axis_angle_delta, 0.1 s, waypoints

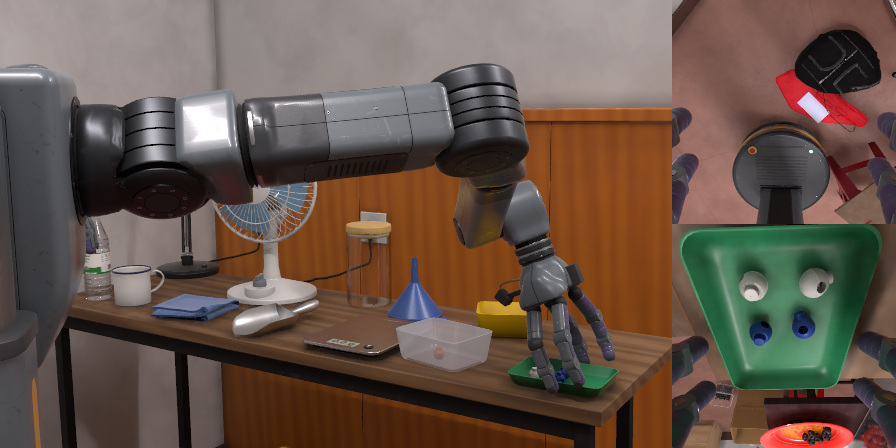R 327 -853 34, -28 -29 -92, 72 -70 0, 126, tips 22 -73 176, 22 72 176, -22 72 176, -22 -73 176. L 616 -2 219, 0 0 -100, 0 -100 0, 151, tips 22 88 176, 22 -88 176, -22 -88 176, -22 88 176. Camera -893 -267 464, 98 -16 -15, -17 -99 -2

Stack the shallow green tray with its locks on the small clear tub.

right position: 0.0 0.0 -0.4; rotation: -0.32 -0.80 0.50 0.2; gripper: 12.6; thumb: 0.0 0.1 0.0; index: 0.0 0.0 0.0; middle: 0.0 0.0 0.0; ring: 0.0 0.0 0.0
left position: 0.0 0.0 0.0
